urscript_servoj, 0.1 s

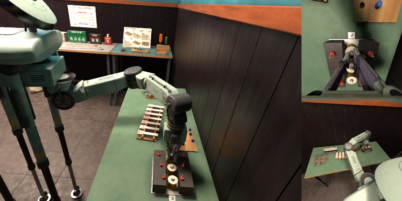R joints -7 105 88 80 -104 -94 27, 707 -333 63, 1 -1 -100, 98 -20 2, 8. Torso joints 618. Base. Camera 511 -833 607, 16 86 -49, 99 -15 6
servoj([-0.1189, 1.8304, 1.5287, 1.4042, -1.8114, -1.6379, 0.4710])
rq_move(237)
set_torso([0.618])
set_base([0.000, 0.000, 0.0000])

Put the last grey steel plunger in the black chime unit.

rq_move(205)
